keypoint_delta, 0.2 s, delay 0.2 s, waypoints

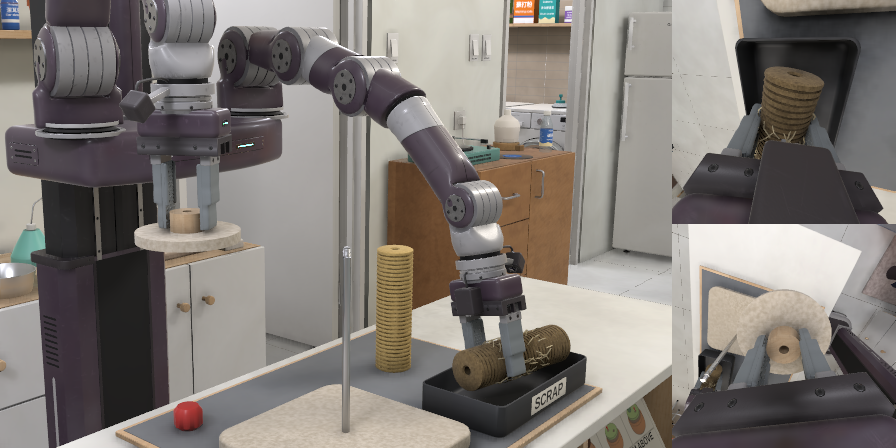R -169 197 979, 1 100 0, -98 1 21, 39. L 224 437 1142, 16 97 -19, -60 25 76, 55. Base. Camera 508, 0 20 98, 100 0 0

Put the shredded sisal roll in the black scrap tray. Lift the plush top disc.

R500500499489500504511500498 L500529500506498492495503507 B500500500
